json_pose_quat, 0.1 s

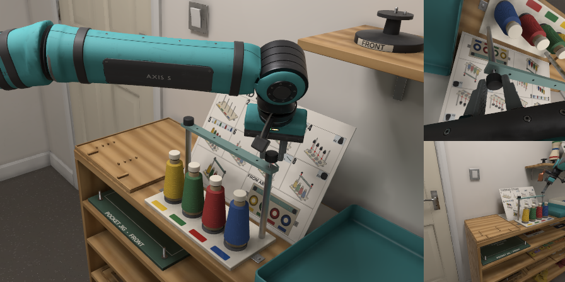R 502 -569 237, 41 14 -90, -34 94 0, 26. Camera -221 -841 648, 77 44 -46, 52 -86 4
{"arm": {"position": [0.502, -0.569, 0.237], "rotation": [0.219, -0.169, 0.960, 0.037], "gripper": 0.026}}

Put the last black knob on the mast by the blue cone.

{"arm": {"position": [0.502, -0.568, 0.231], "rotation": [0.219, -0.172, 0.960, 0.038], "gripper": 0.016}}
